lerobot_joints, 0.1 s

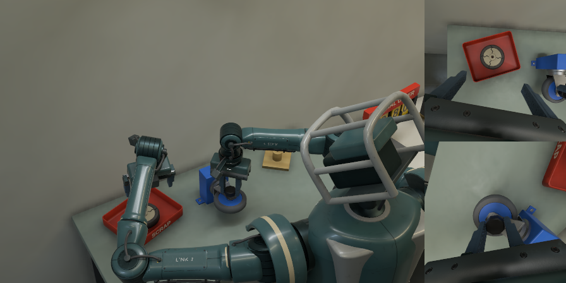R joints 85 -14 -83 53 -98 94 106, 479 136 111, 0 0 -100, 63 78 0, 34. L joints 68 68 -49 103 -102 95 26, 491 380 204, 33 -2 -94, -5 -100 0, 110. Torso joints 398. Base. Camera -752 670 1428, 71 -28 -64, -37 -93 -1
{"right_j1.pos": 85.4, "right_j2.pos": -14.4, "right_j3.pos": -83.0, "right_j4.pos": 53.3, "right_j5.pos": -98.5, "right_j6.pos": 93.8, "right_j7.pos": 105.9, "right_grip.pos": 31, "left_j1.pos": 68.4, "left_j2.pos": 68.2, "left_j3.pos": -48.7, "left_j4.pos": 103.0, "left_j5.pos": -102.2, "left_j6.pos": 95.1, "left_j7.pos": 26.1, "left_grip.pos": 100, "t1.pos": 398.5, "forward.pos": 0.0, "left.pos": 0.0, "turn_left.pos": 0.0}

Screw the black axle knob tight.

{"right_j1.pos": 83.8, "right_j2.pos": -14.6, "right_j3.pos": -80.3, "right_j4.pos": 53.7, "right_j5.pos": -101.6, "right_j6.pos": 95.4, "right_j7.pos": 132.4, "right_grip.pos": 21, "left_j1.pos": 68.2, "left_j2.pos": 68.3, "left_j3.pos": -48.7, "left_j4.pos": 103.2, "left_j5.pos": -102.2, "left_j6.pos": 94.9, "left_j7.pos": 26.1, "left_grip.pos": 100, "t1.pos": 399.7, "forward.pos": -0.2, "left.pos": -0.1, "turn_left.pos": 0.0}
